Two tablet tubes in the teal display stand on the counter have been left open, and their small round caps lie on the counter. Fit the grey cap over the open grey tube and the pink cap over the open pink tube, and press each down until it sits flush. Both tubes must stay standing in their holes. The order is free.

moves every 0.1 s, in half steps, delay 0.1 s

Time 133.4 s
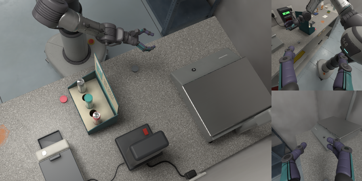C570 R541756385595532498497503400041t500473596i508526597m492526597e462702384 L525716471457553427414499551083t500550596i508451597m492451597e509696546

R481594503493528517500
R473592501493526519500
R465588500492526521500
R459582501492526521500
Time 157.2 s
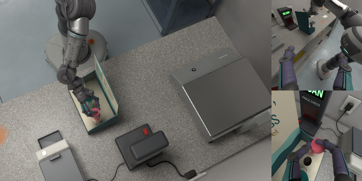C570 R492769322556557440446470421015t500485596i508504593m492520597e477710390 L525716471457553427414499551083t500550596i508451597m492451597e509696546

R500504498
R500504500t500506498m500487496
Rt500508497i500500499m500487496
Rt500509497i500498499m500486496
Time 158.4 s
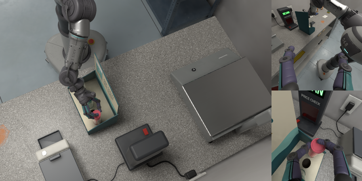C570 R493770321556557440446470421018t500484596i508507595m492519597e477712390 L525716471457553427414499550083t500550596i508451597m492451597e509696546

R498502498t500511496i500498499m500484495
R498502500505500497500t500509497i500499500m500486496
R498502500507500495500
R498502498507500493500t500510497
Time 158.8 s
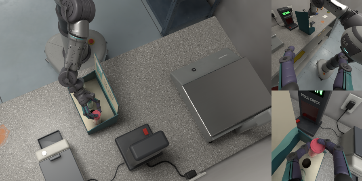C570 R492771320557558441446472421018t500484596i508507595m492518597e477712389 L525716471457553427414499550083t500550596i508451597m492451597e509696546

R498502498510500492500t500509497m500488497
R500502500510500492500
R500502500507500493500
Rt500507498i500501500m500489497
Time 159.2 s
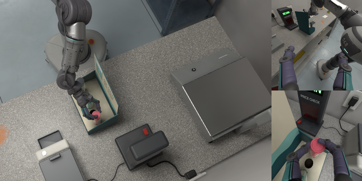C570 R492771320560558445444481419018t500484596i508507595m492519597e474712387 L525716471457553427414499550083t500550596i508451597m492451597e509696546

hold
Ri500502500
Rm500487496
hold
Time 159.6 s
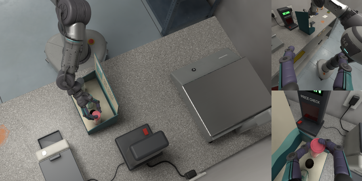C570 R492771320560558445444482419019t500484596i508509595m492519597e473712386 L525716471457553427414499550083t500550596i508451597m492451597e509696546

R500506500t500510497i500498500m500486496
R500512500t500512496i500497499m500485495
R498512500i500496499m500484495
R498516500t500513495i500495498
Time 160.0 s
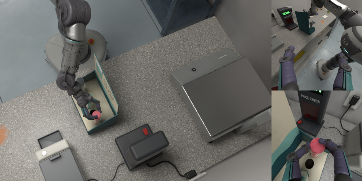C570 R492772320561557445444482419018t500484596i508509595m492518597e473713386 L525716471457553427414499550083t500550596i508451597m492451597e509696546

Rt500513495i500494498m500483494
R498514500t500516494m500485496
R498516500t500517493i500493498m500483495
Rt500517492i500492498
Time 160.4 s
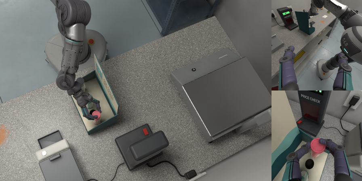C570 R492773320561557445444481419018t500485596i508510595m492519597e473713386 L525716472457553427414499550083t500550596i508451597m492451597e509696546

R498518498
R498518498504502501500
hold
Rt500516493
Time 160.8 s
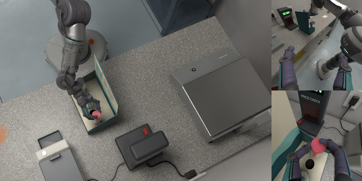C570 R492773321561556444443482420018t500486596i508511595m492519597e473713386 L525716472457553427414499550083t500550596i508451597m492451597e509696546

R501502496500500500500t500512495i500493498m500486496
R499502496502500500500t500504499i500498500m500495500
R498502498504500503500t500499500i500501500m500499500
R498498502504500503500i500502500m500501500
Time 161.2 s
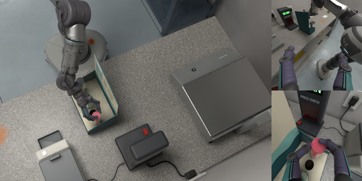C570 R492772320561557445444482420019t500485596i508509595m492521598e473712386 L525716471457553427414499551083t500550596i508451597m492451597e509696546

Rt500499500i500503501
R500496498t500499500
R500494500t500497500i500504501m500502500
R498484502t500492500i500509501m500506500
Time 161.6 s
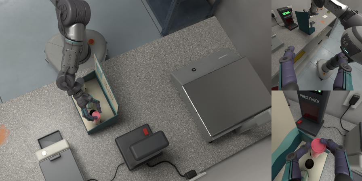C570 R492772320560558445444482419023t500483596i508512595m492522598e473712386 L525716471457553427414499550083t500550596i508451597m492451597e509696546

R491472503t500490500i500512501m500508499
R479458504t500493500i500510501m500505499
R464444506502500498500i500507500m500501499
R454440508504500499500i500504500m500498500
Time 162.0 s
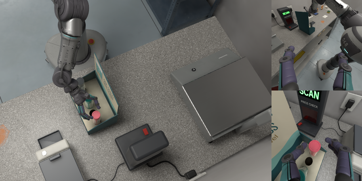C570 R488763321561558446444483419041t500474596i508524597m492528597e471705388 L525716471457553427414499550083t500550596i508451597m492451597e509696546

R452442510
R458452509
R466466506502500500500
R481482503
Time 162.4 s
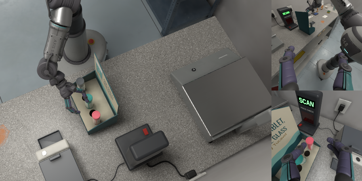C570 R479753323561559446444484419041t500474596i508526596m492526597e467698390 L525716471457553427414499551083t500550596i508451597m492451597e509696546

hold
hold
hold
hold
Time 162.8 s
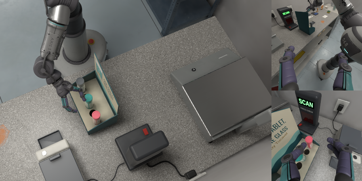C570 R478752323561559447444485419041t500474596i508526596m492526597e466696390 L525716471457553427414499550083t500550596i508451597m492451597e509696546

hold
hold
hold
hold
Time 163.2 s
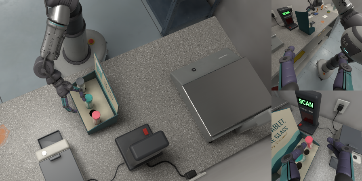C570 R478752323561559447444485419041t500474596i508526596m492526597e466696390 L525716471457553427414499550083t500550596i508451597m492451597e509696546

hold
hold
hold
hold
